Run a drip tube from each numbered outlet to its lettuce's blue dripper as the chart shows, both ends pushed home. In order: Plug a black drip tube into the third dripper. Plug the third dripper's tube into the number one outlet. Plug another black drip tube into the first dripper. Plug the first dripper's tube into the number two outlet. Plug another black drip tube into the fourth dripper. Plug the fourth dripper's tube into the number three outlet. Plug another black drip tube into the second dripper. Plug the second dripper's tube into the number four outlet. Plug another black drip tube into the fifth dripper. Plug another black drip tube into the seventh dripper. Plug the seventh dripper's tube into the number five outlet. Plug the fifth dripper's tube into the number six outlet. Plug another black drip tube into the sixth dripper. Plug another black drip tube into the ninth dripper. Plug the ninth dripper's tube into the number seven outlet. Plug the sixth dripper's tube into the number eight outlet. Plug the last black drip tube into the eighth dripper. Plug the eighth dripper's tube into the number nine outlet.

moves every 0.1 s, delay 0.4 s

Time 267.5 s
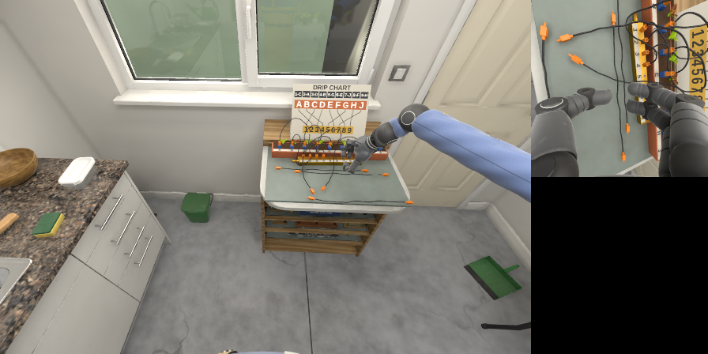C547 R594682448475590537510465593022t500477659i515521660m485521660e665595320

R489499495492459487500e463472538
R490499495494458491500e472462529
R491498495497457494500e480460522
R493499495499456497500e487475514
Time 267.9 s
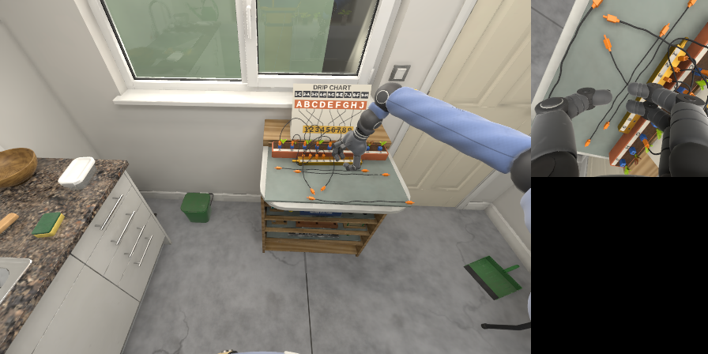C547 R590683445489599513448483584021t500477659i515521660m485521660e650586339

R492501494499456499500e492489506
R493502494500456499500e494494505
R492501495501456499500e496493503
R492502494500455499500e494494505
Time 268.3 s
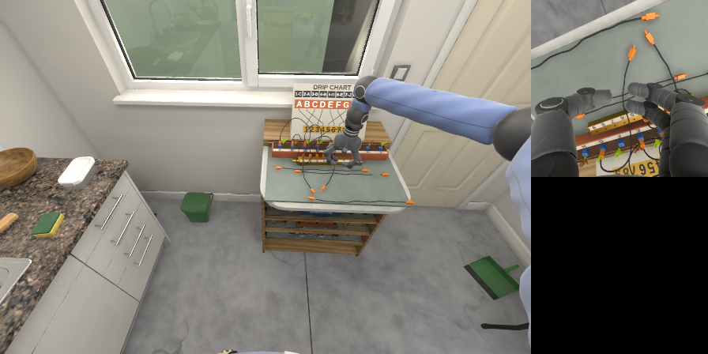C547 R587683443499600502407499537021t500477659i515521660m485521660e640571350

R492501494500455500500e495492504
R491502494500456500500
R492502494501456499500
R492503495501455499500
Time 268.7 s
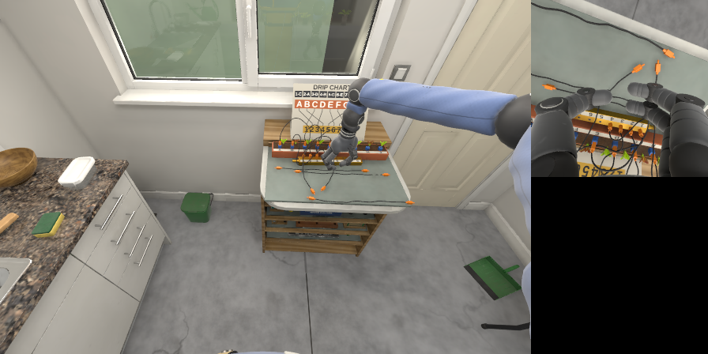C547 R584685441500600501404500472021t500477659i515521660m485521660e639566352

R492502495500455500500
R492503494500455500500e493491505
R493503494501456499500e493490506
R493503495501456499500e492491506
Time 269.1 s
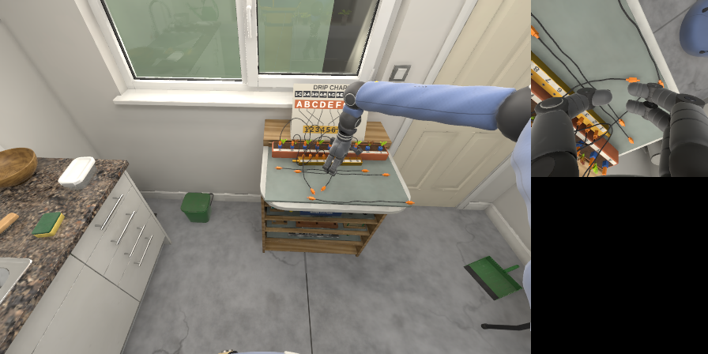C547 R581687439500600501442501418021t500477659i515521660m485521660e638562354

R492504494500456500500e491491506
R493504495500458500500e492493506
R493505495500463500500e492497505
R495503497501472500500e494496504
